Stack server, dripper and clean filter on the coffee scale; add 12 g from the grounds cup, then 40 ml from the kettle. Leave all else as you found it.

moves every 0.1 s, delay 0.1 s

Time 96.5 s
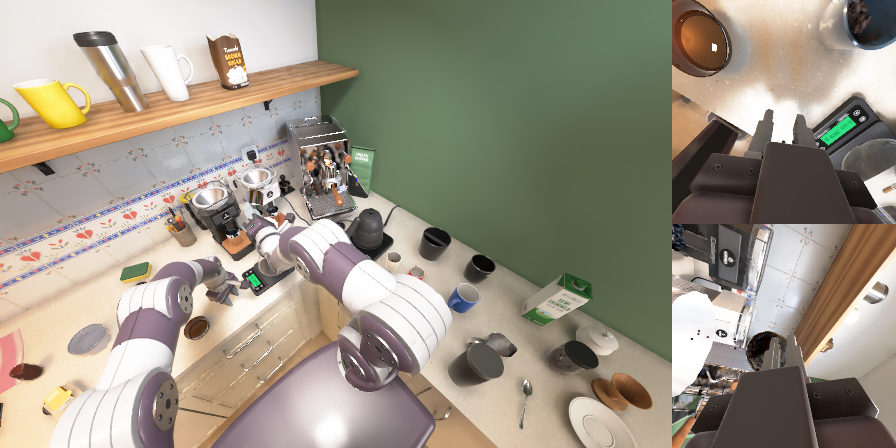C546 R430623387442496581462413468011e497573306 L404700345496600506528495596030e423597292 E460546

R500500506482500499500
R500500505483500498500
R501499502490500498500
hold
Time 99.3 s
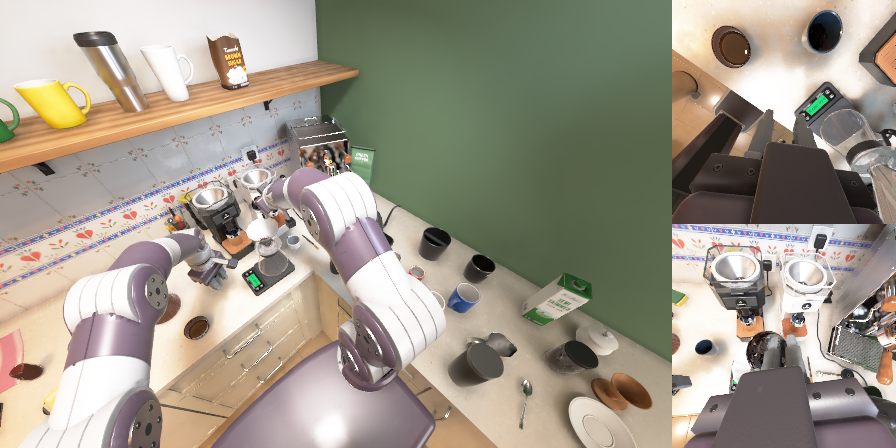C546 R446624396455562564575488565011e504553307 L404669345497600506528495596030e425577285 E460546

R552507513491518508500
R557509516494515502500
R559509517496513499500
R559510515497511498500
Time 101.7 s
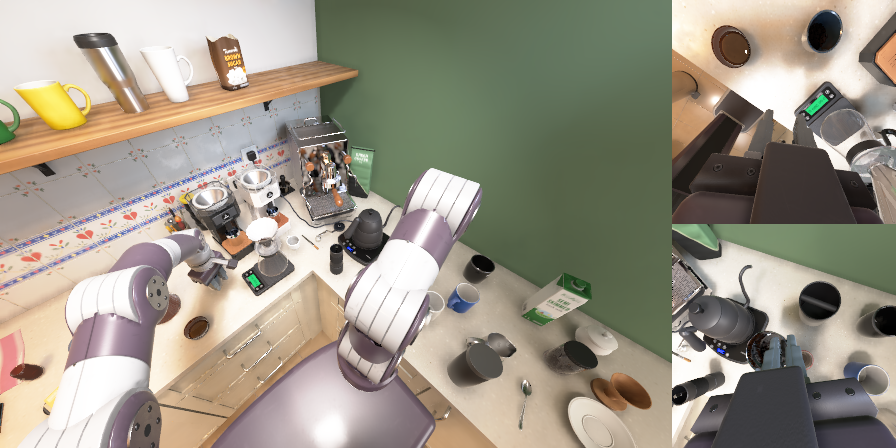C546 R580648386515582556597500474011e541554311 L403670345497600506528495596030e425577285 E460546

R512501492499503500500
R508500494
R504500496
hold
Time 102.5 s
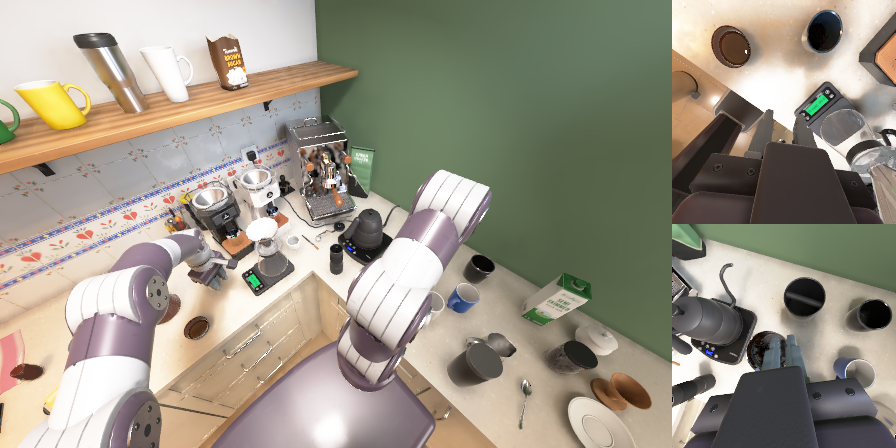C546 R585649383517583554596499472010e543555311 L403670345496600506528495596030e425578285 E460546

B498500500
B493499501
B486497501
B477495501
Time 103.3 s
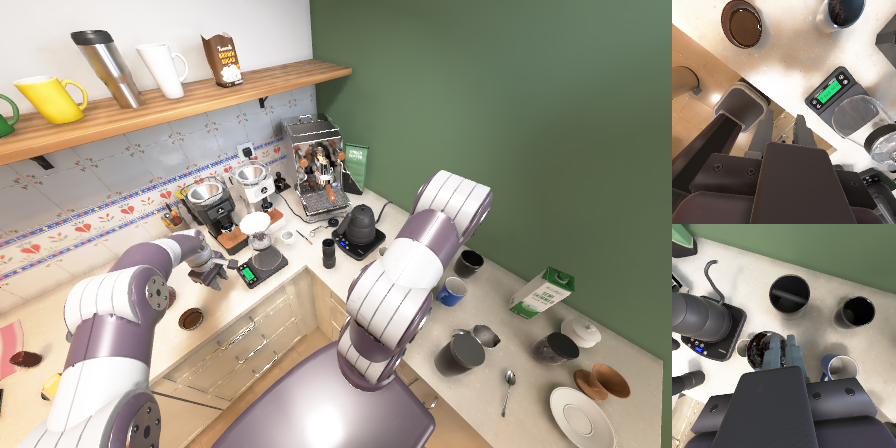C546 R586649382517583554596499471010e543555311 L404670345497600506528495596030e426577285 E460546

B446490504
B441489504
B437487505
B435487505
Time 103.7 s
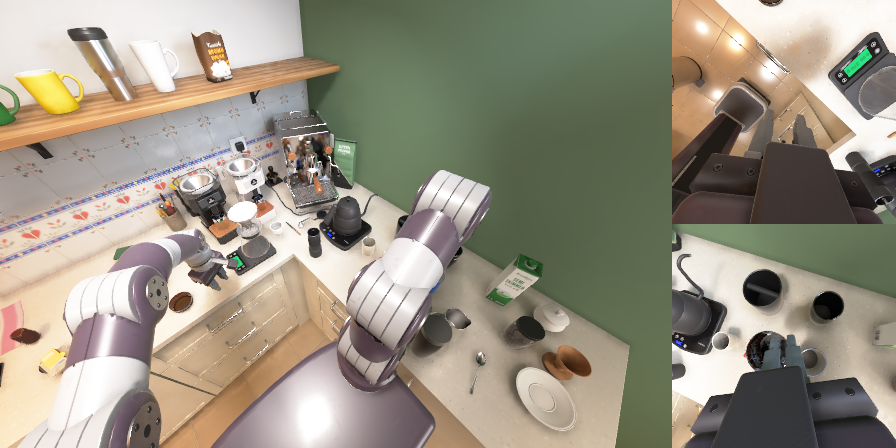C546 R586649383517583554596499472010e544555311 L404670345497600506528495596030e426577285 E460546

B433487505
B431486505
B432486505
B433487505
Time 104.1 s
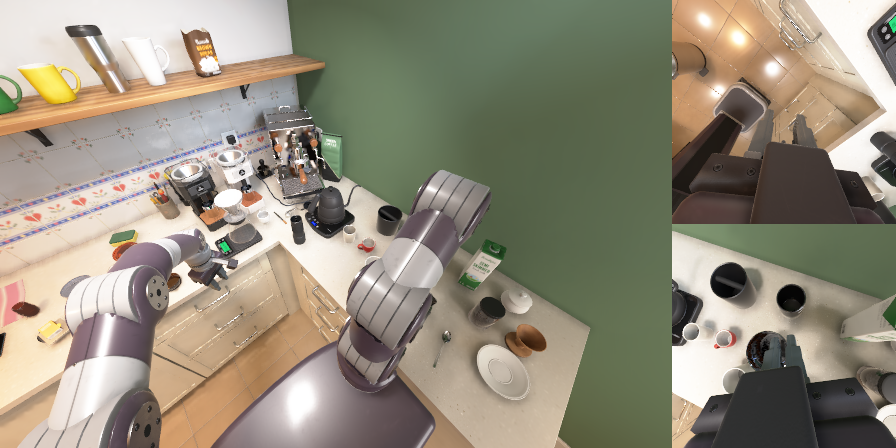C546 R586649383517583554596499472010e546555309 L404670345496600506528495596030e428577283 E460546

Re502497503 Le500502500 B434487505
R499499498500501500500 B437488505
B440488504
B445489504
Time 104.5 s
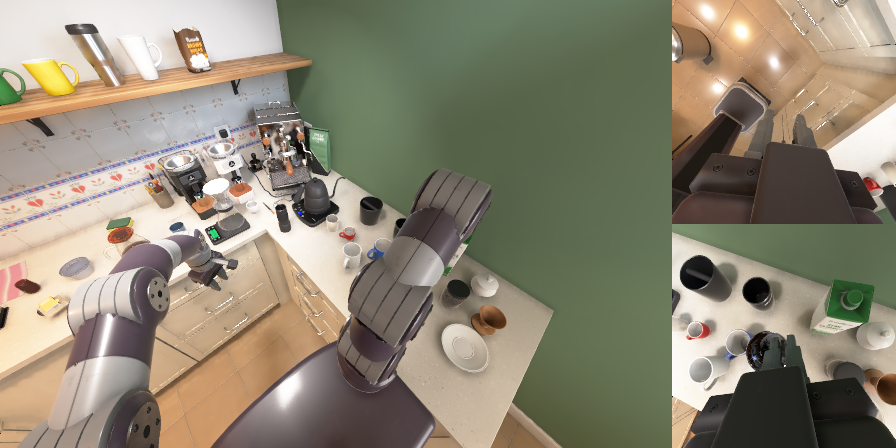C546 R585650383517583554596500471010e543554313 L403670346496600506528495596030e424578286 E460546

B449490504
B455491503
B461493503
B469494502
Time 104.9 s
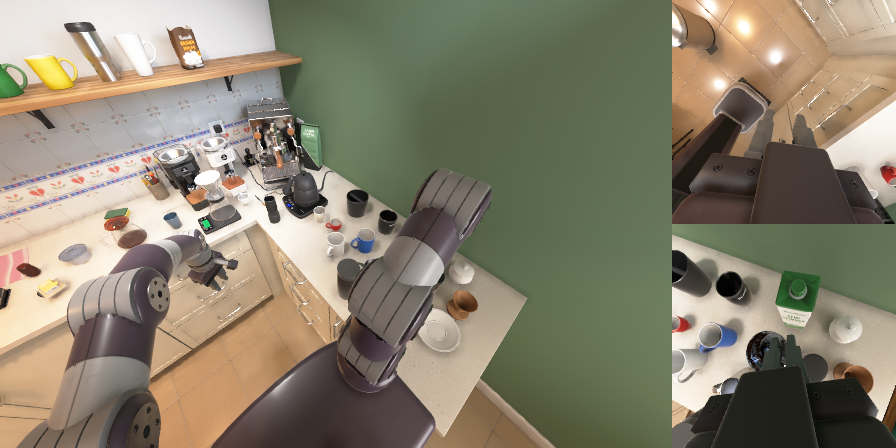C546 R585650383517583554596500471010e542554313 L403670346496600506528495596030e424578286 E460546

L498500500 B476495502
B483497501
B490498501
hold
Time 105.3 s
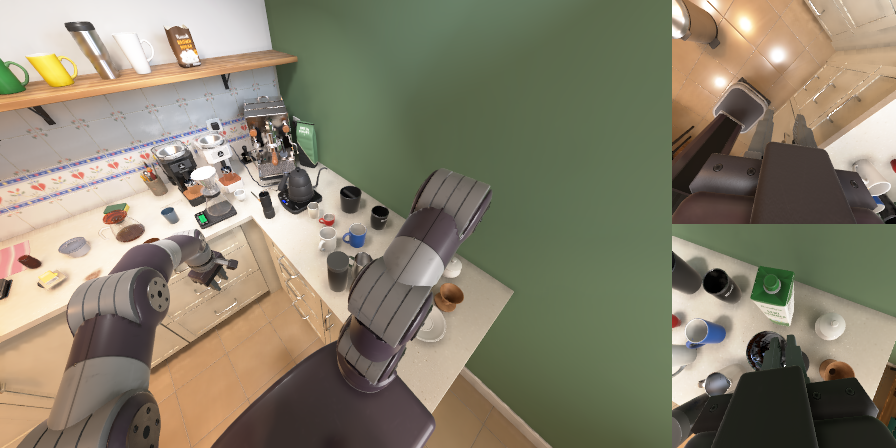C546 R585650383517583554596500471010e542554313 L403670346496600506528495596030e424578286 E460546

hold
hold
hold
hold
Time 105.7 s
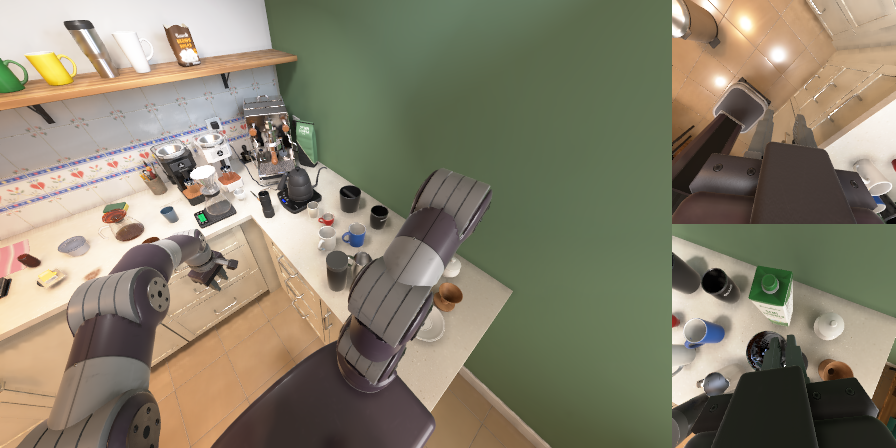C546 R585650383517583553596499471010e543554312 L404671345497600506528495596030e425578285 E460546

hold
R508502500500501500500
R515505504
R523508507500502500500
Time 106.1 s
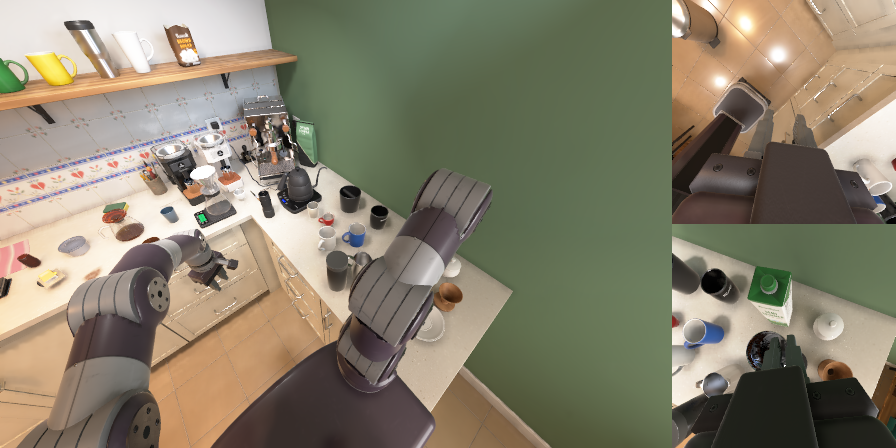C546 R589651384517583553595499470010e546556314 L404670346497600506528495596030e425578285 E460546

R530510509500503500500
R537514511500504499500
R541517514500504499500
R541523517500504499500
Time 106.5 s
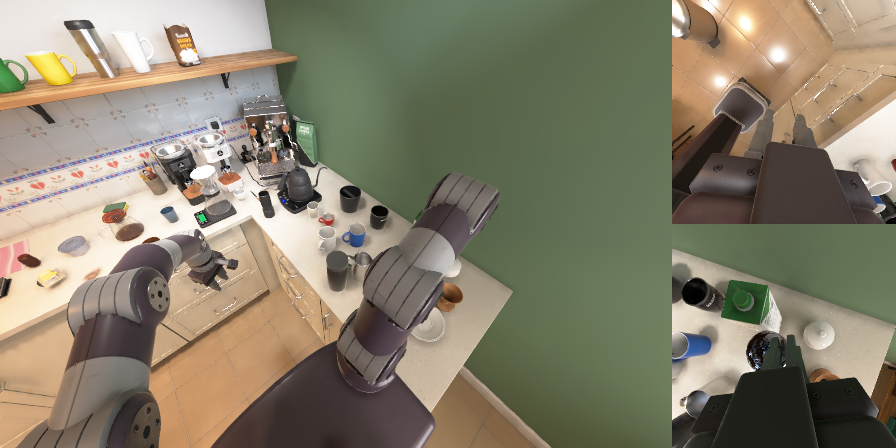C546 R602657389519583551594499466010e556564322 L404670345496600506528495596030e425578285 E460546

R539529521500504499500
R531533524
R522536524
R514536523501501499500
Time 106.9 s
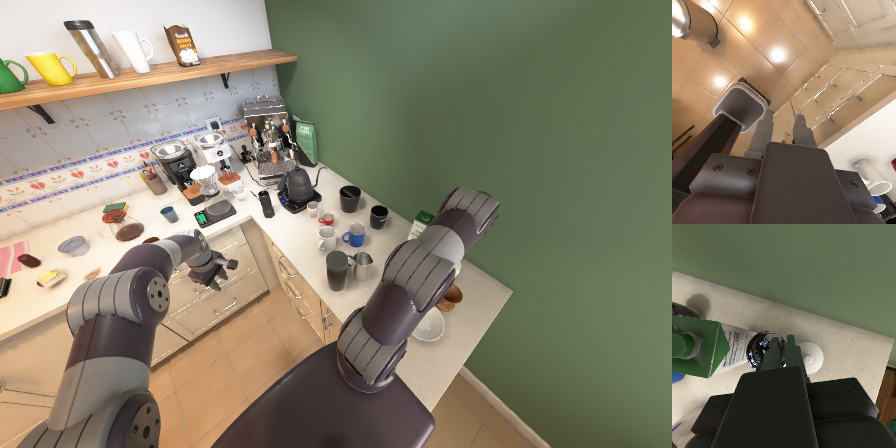C546 R617671399521584550593499462010e567582332 L403670345496600506528495596030e424578285 E460546

R509535522
R506532520
R505528517
R503524513
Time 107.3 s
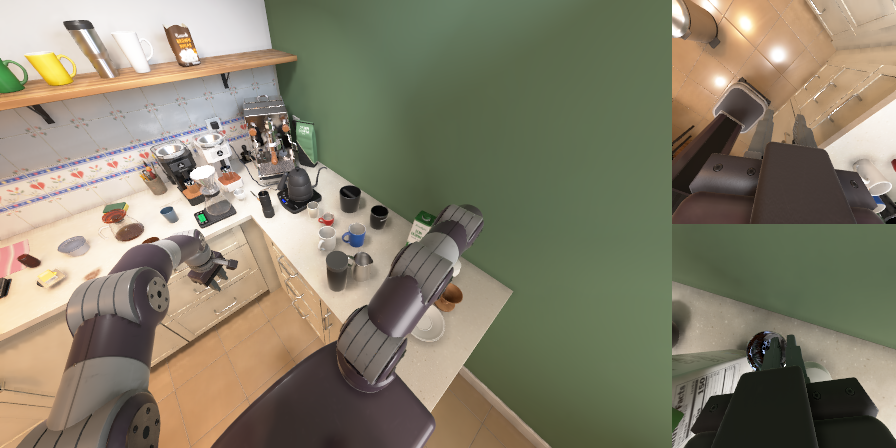C546 R621688409522584550592498462010e570599338 L403670345496600506528495596030e424578285 E460546

R501522509
R500517506
R500513505
R499510503
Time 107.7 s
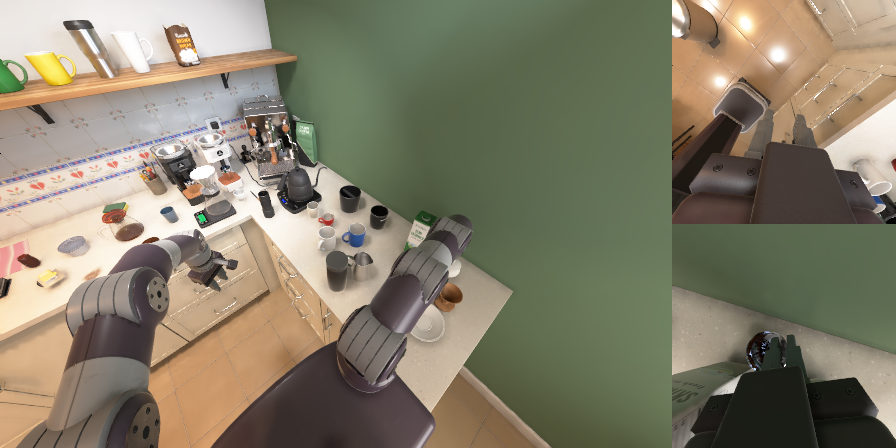C546 R622697413522584550592498462010e571610340 L403670345496600506528495596030e424578285 E460546

R499507501
hold
hold
hold
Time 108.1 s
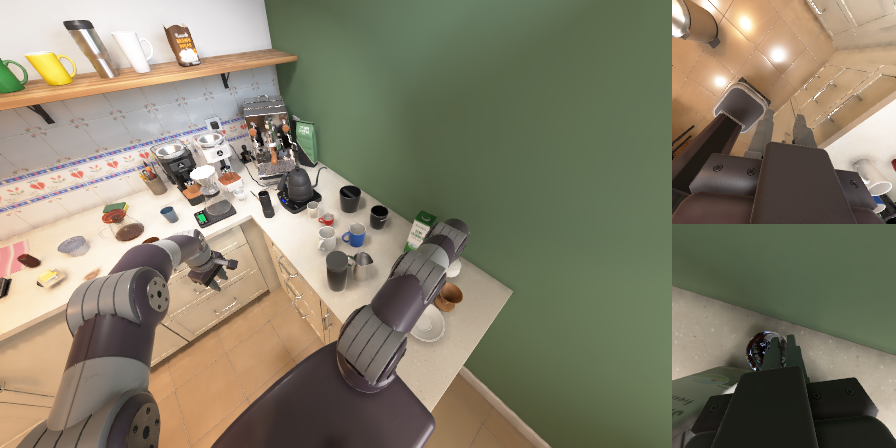C546 R622699414522584550592498462010e571612341 L403670345496600506528495596030e424578285 E460546

hold
hold
R500500499500500500516
hold
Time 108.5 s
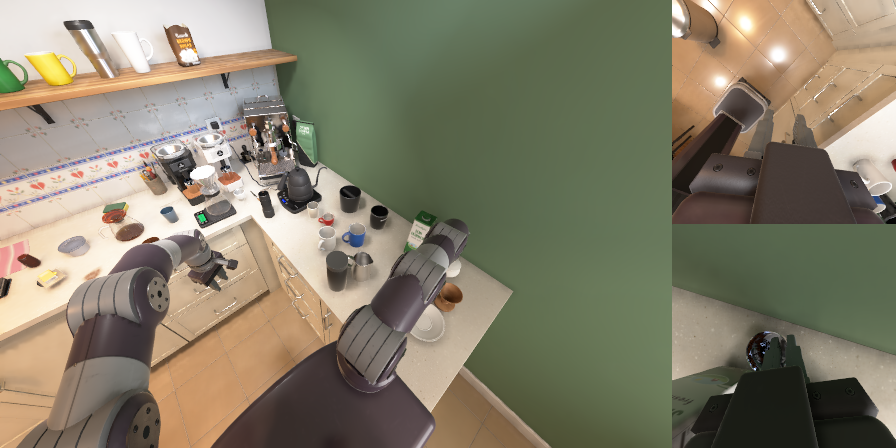C546 R622700414522584550592498462022e571613341 L403670345496600506528495596030e424578285 E460546

hold
R500498498
hold
hold
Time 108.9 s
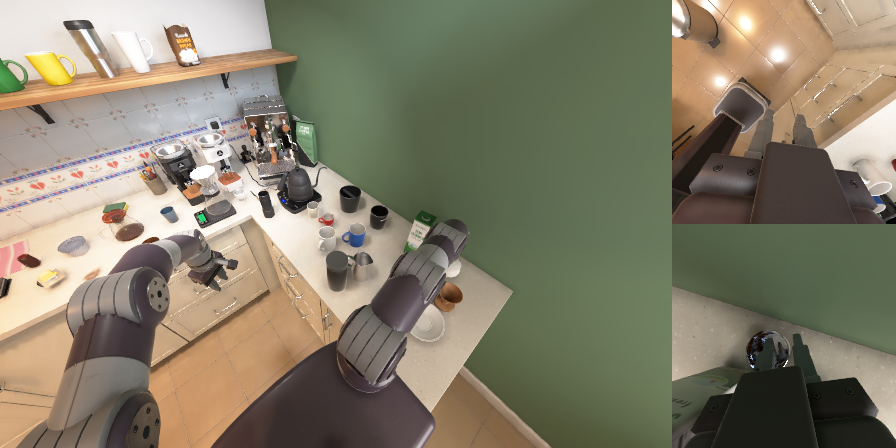C546 R622700414522584550592498462026e571613341 L403670345496600506528495596030e424578285 E460546

R499497498
R497491494
R495483489
R493474483
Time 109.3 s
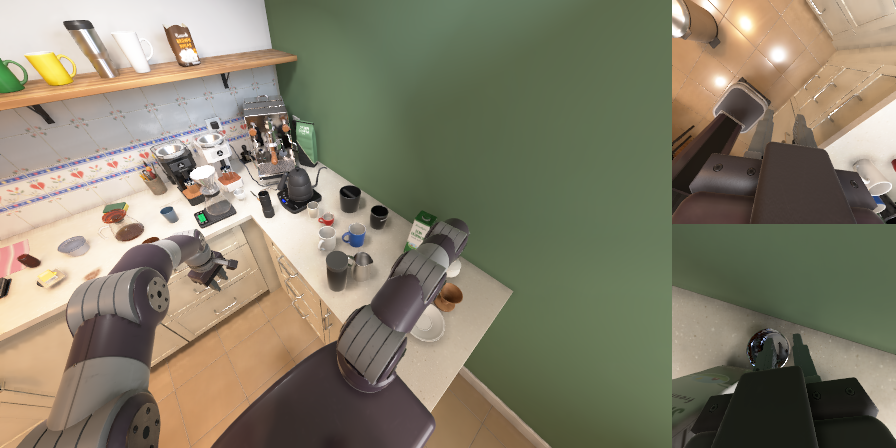C546 R621696412522584550592498462026e570607340 L403670345496600506528495596030e424578285 E460546

R491466478
R489457473
R489451469500501500500
R491447473501506496500
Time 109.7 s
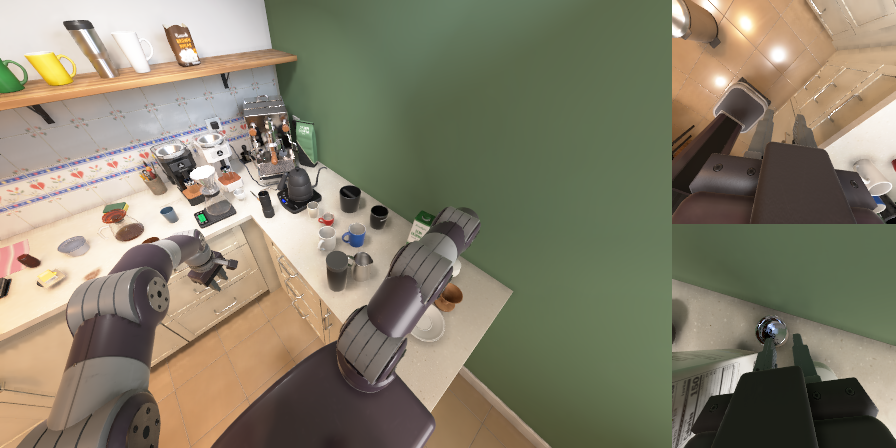C546 R617679401524583551592498461026e566586333 L403670345497600506528495596030e424578285 E460546

R494445480502512491500
R497445489506515487500
R499448496511515485500
R499453498514512487500
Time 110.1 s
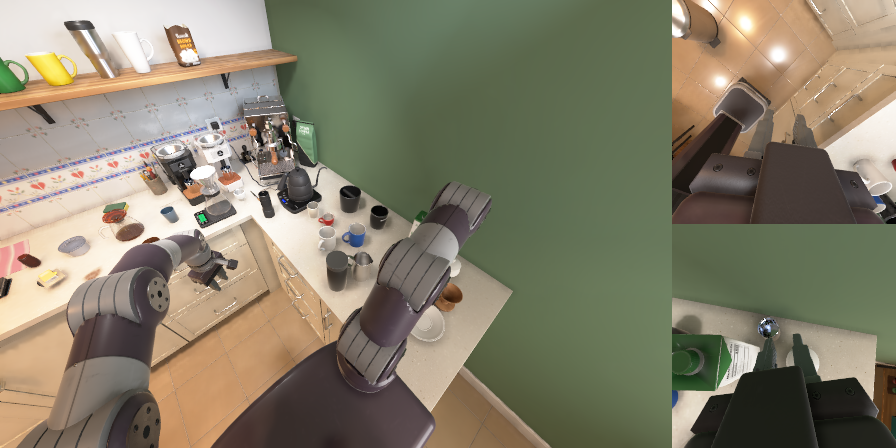C546 R616655397548571551580487442026e555568326 L403670345497600506528495596030e425578285 E460546

R499458499516507490500
R499464500517503493500
R498471500515500496500e485513478 Le500499500
R498478500512499498500
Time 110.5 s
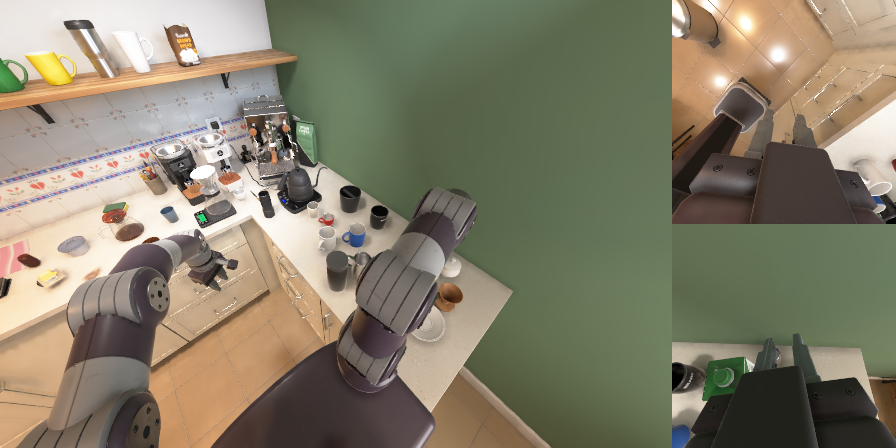C546 R615639398559551563575493435026e545570316 L404670346496600506528495596030e425577285 E460546

R499483500510499498500
R500486500508499498500
R499491499505499499500
R499494499503499500500
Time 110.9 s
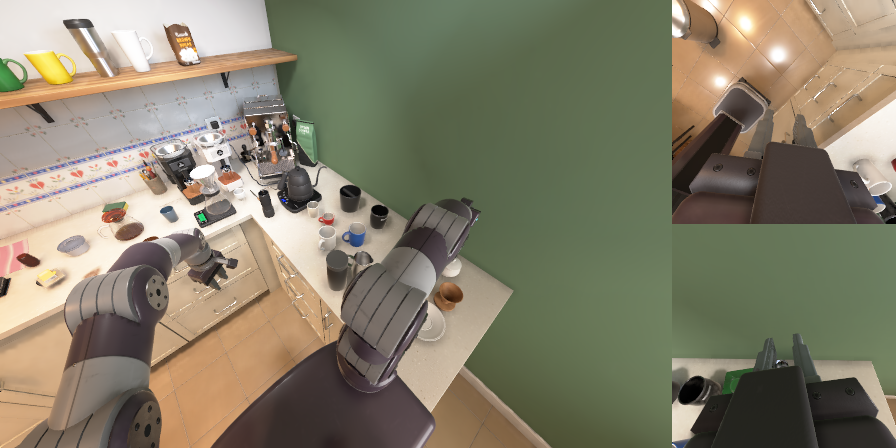C546 R615633398559543569576499435026e543572312 L404669345496600506528495596030e425577285 E460546

hold
hold
R500499498
hold
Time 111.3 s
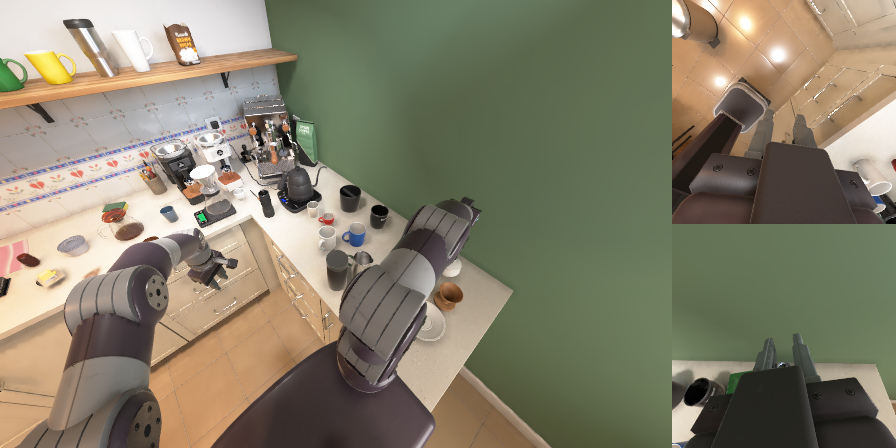C546 R615632398558542570577500436026e543572312 L404669345496600506528495596030e425577285 E460546

B504501499
B511504496
B519508493
B527511491
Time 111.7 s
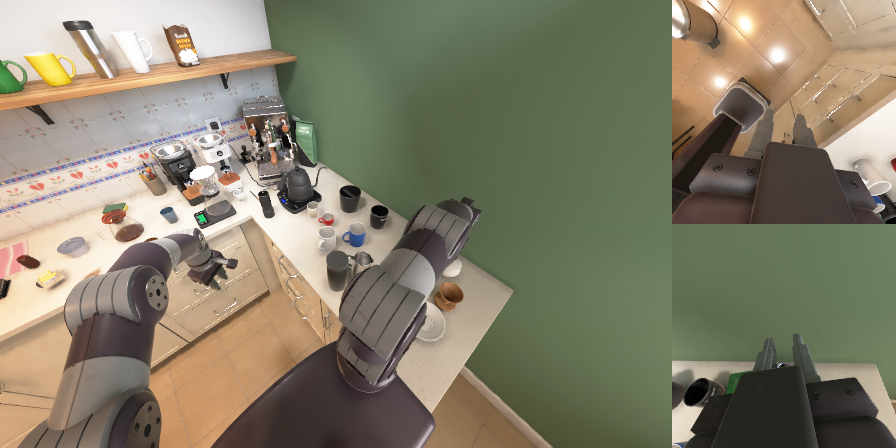C546 R614633398558542570577501436026e541572313 L403669346496600506528495596030e423577286 E460546

B535514488
B542517486
B547519484
B553521482
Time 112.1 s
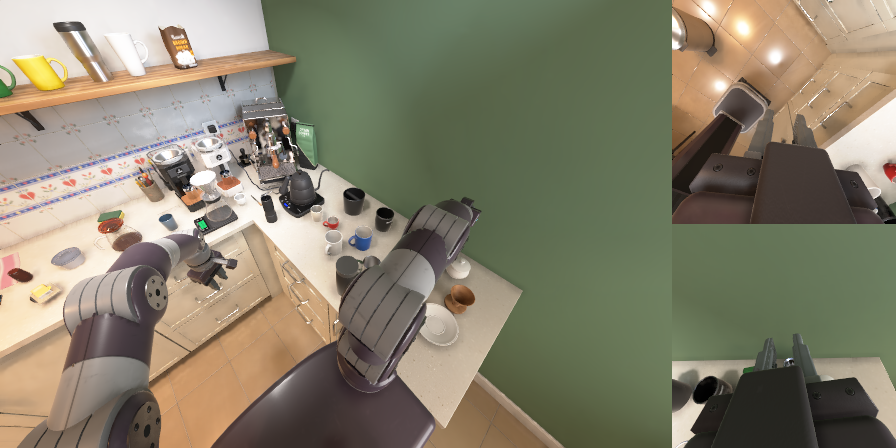C546 R615632398558542570577500436026e543572312 L403669346496600506528495596030e424577286 E460546

B557522480
B560523479
B563524479
B564525478
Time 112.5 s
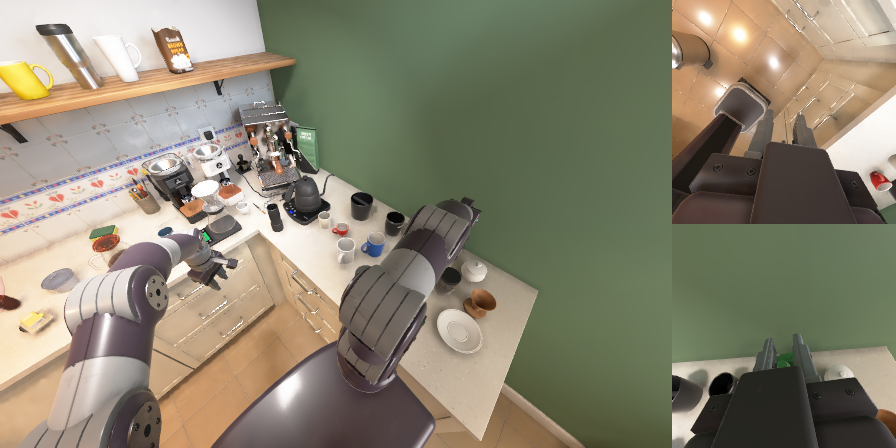C546 R615632398558542570577500436026e540572314 L403669346496600506528495596030e421577288 E460546

B564525478
B563524479
B561524479
B557523480
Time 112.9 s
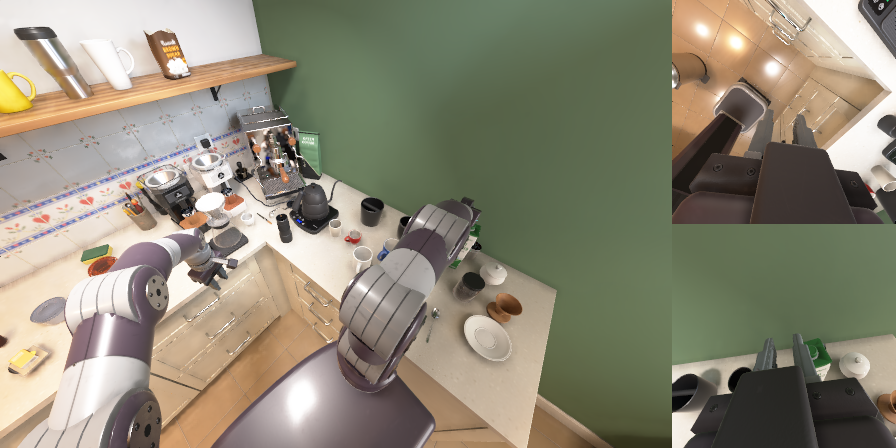C546 R615632398558542570577500436026e544572312 L404670345497600506528495596030e425577285 E460546

B552521482
B547518484
B542516486
B535514488
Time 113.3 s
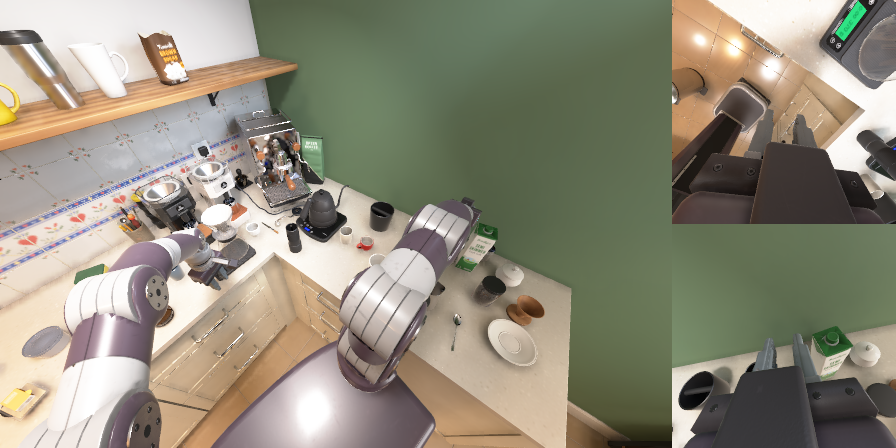C546 R615632398558542570577500436026e543572313 L404670345497600506528495596030e424577286 E460546

B527511490
B519508493
B511504497
hold
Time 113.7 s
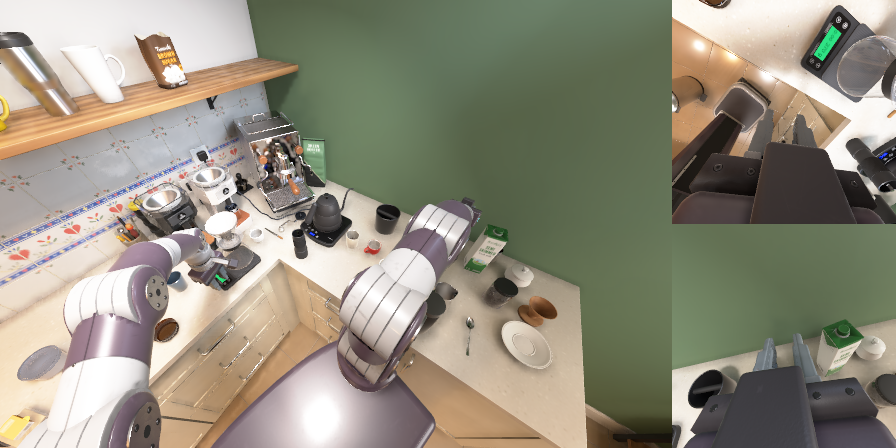C546 R616632398558542570577500436026e545572311 L405670345497600506528495596030e426577284 E460546

hold
hold
hold
hold
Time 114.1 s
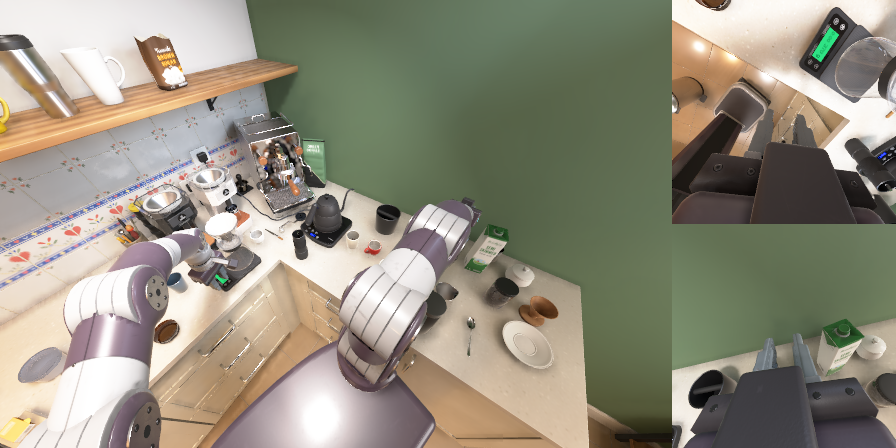C546 R615633398558542570577500436026e542572312 L403669345496600506528495596030e424577285 E460546

hold
hold
hold
R492501503501498500520
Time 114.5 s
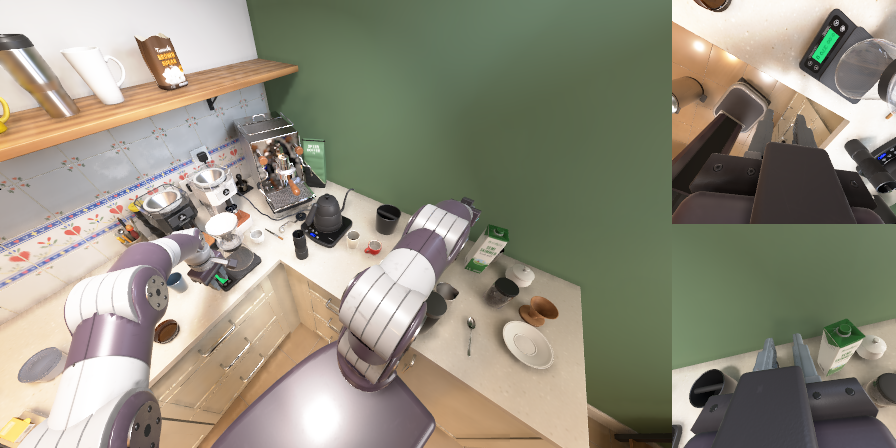C546 R615633398558542570577500436026e543572312 L404669345497600506528495596030e425577285 E460546

R480503510502495499500
R470505517502492498500
R461507522503490498500
R452510526504488499500
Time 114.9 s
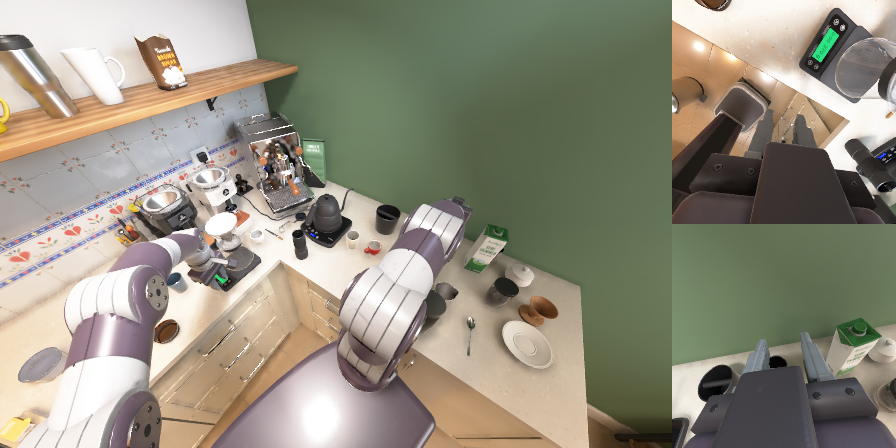C546 R605635404553539576582500443046e540573314 L403669345496600506528495596030e425577285 E460546

R445511529505485499500
R440512529505484499500
R437512526505483500500
R435511523506482501500
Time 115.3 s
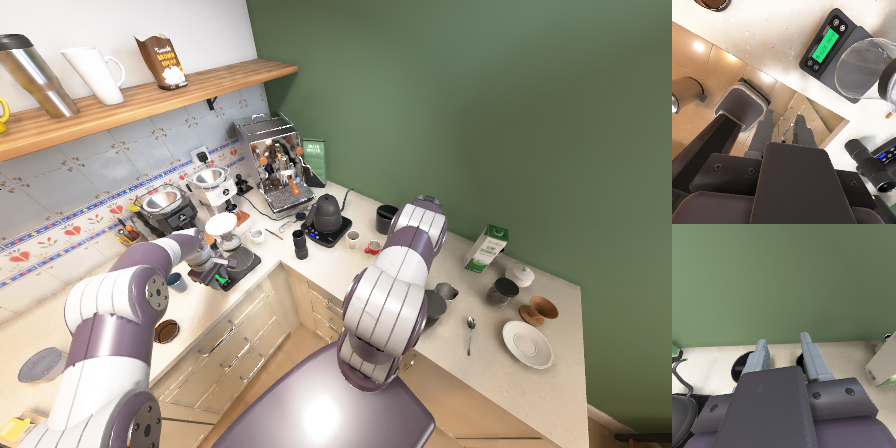C546 R577641418533532589593502464046e536577319 L404669345496600506528495596030e425577285 E460546

R433513520506481501500
R433513517505480502500
R432513514504480503500
R432512510504480504500
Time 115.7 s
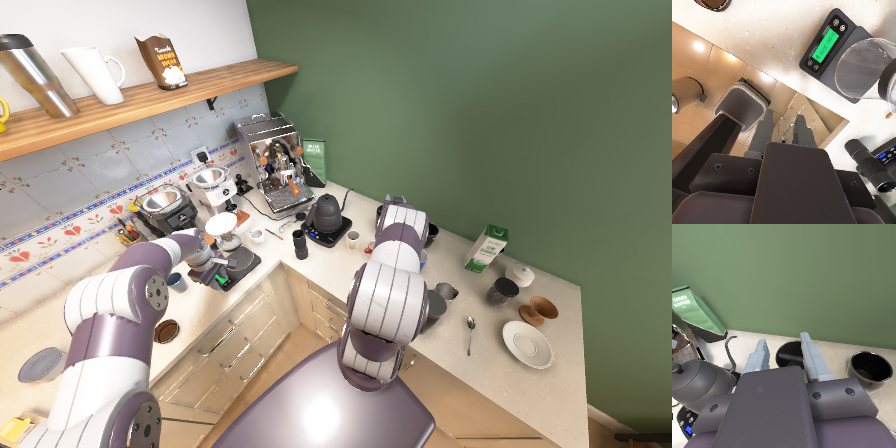C546 R552646426510526596599506488046e531582324 L404669345496600506528495596030e425577285 E460546

R431512506504479505500
R430512502503478506500
R430512499502478507500
R430513496501478508500
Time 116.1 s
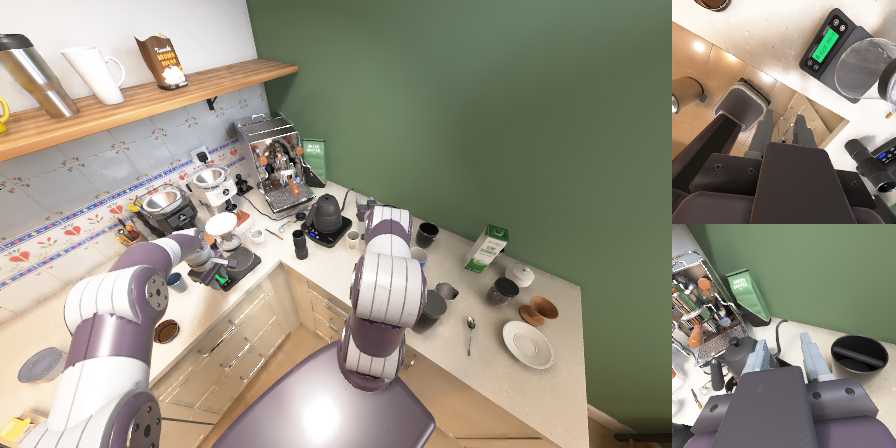C546 R522652428479521595597514518046e526587330 L404669345496600506528495596030e425577285 E460546

R431513493501478508500
R434515490501478508500
R439517490500480507500
R451524493499484506500
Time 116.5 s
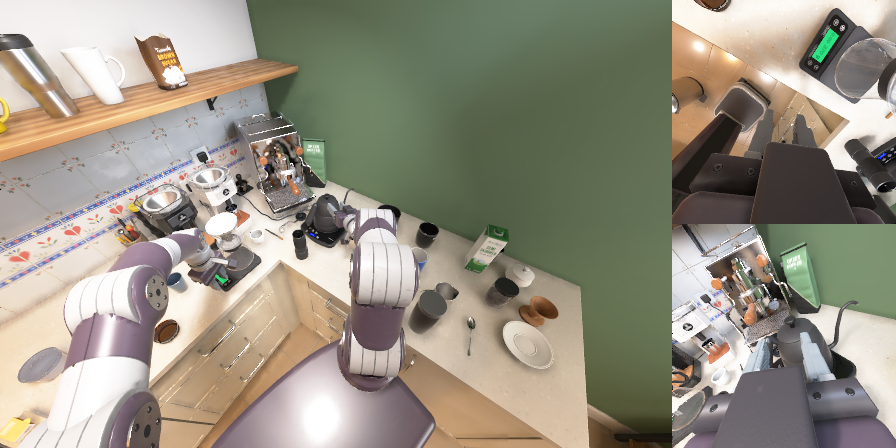C546 R489659426445515582583525550046e520595336 L404669345496600506528495596030e425577285 E460546

R465531497500489504500
R479533500500494502500
R489531502
R495525503500499500500
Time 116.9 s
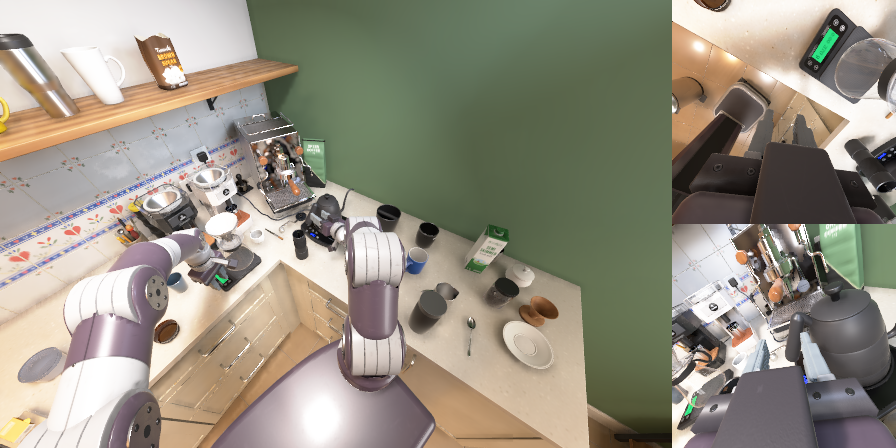C546 R478672426436513576576528559046e517609342 L404670345496600506528495596030e425577285 E460546

R497520502
R498514501
R499509500
R500504500
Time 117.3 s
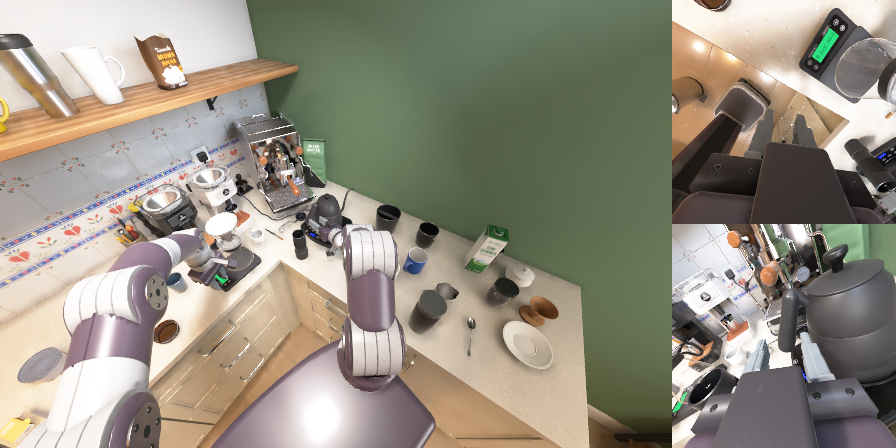C546 R477680427436513576575528559046e516616344 L404669345496600506528495596030e425577285 E460546

hold
hold
R500499498
hold
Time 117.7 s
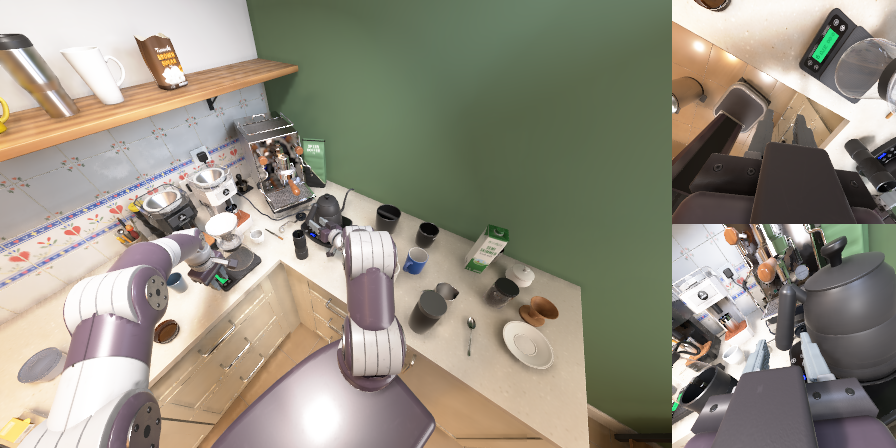C546 R477681428436513576576528559046e516616344 L404669345496600506528495596030e425577285 E460546

hold
R495501503
R491504508500501501500
R488504512
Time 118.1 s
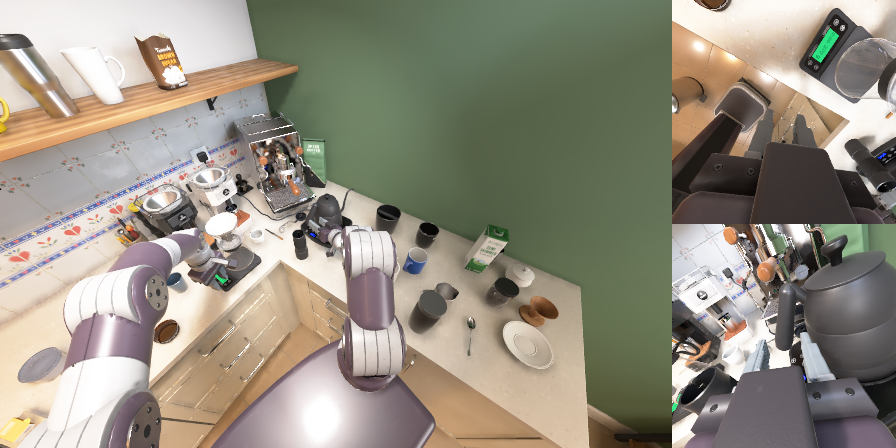C546 R475682429436513576576529559046e515619345 L404669345496600506528495596030e425577285 E460546

R486503515
R486502514
R488500512
R491499510
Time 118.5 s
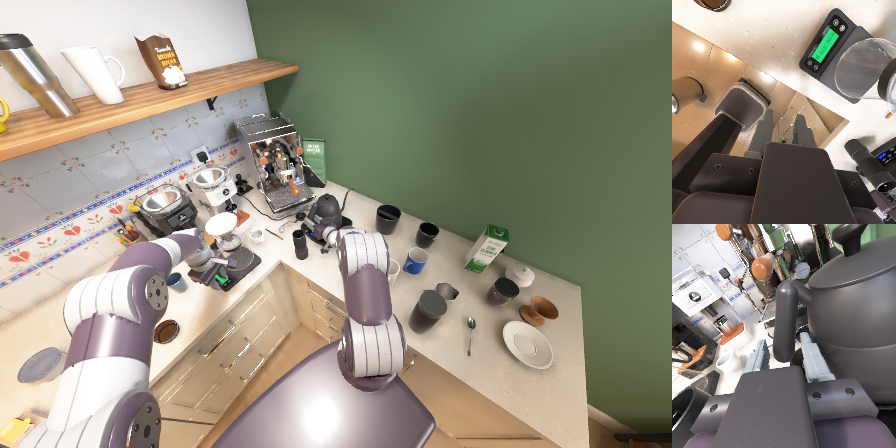C546 R470684435436513576576529558046e512624347 L404670345496600506528495596030e425577285 E460546

R492499508
R494500506
R496499504
R498499501
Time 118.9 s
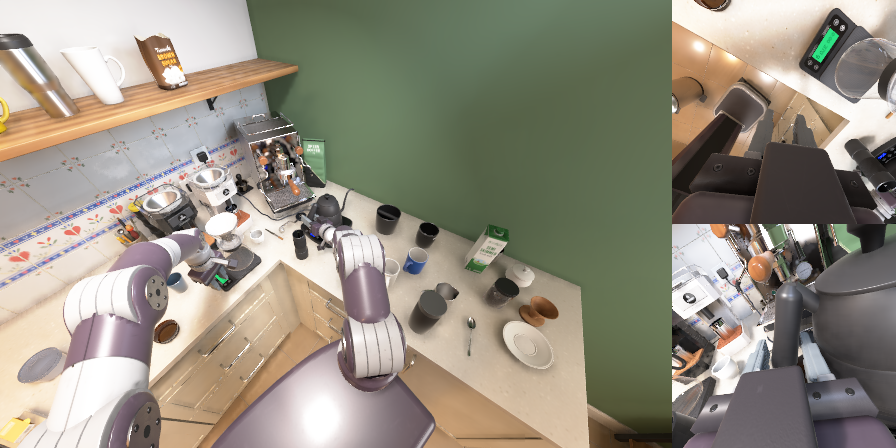C546 R466685439436513576576529559046e510626349 L404669345496600506528495596030e425577285 E460546

hold
hold
R500498500500500500460
R500498500500500500460
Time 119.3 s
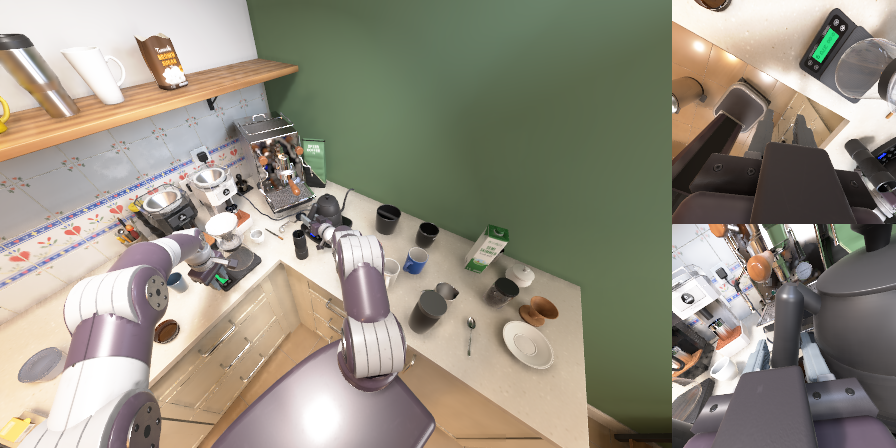C546 R466685440437513576576529558042e510626349 L404669345496600506528495596030e425577285 E460546

R500498499500500499490
R500498499501500499490
R500498499501500499490
hold
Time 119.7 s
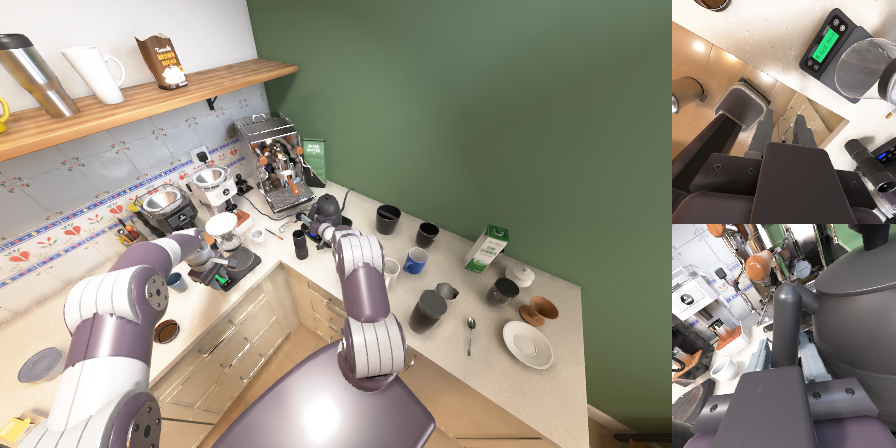C546 R466685440437514576576531558042e510626349 L404669345496600506528495596030e425577285 E460546

hold
hold
hold
R500493500503499498500 L496501500502497499500
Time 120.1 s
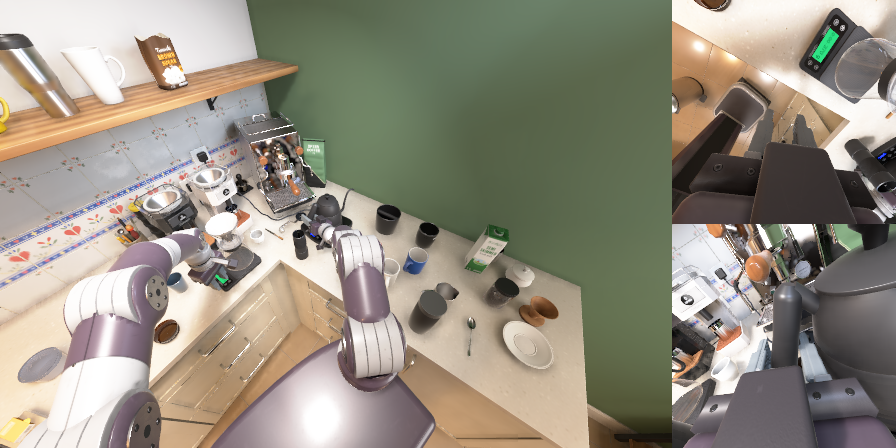C546 R466685440437514576576531558041e510626349 L404669345496600506528495596030e425577285 E460546

R500487500503499497500 L491503503504494498500
R499478500505499496500 L487504505506491498500
R499469499506499494500 L483505505509489497500
R499462497506499495500e500477495 L480506505510487496500e492505499
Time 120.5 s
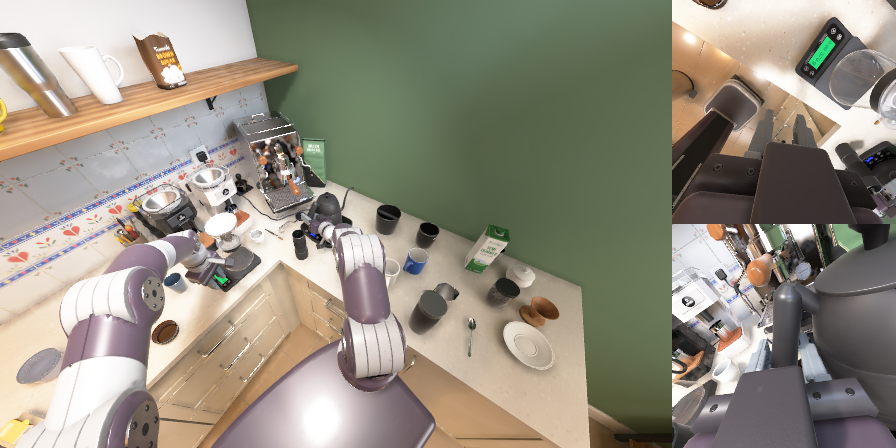C546 R466679439437514576576529558042e510620347 L398672347499599514515486598030e421578283 E460546

R499457498 L479506506510485496500e486511498
R498454499e500487498 L478507508511485497500e487512499
R498451498 L478508508511485497500
R497446494504498496500 L477507507510485497500
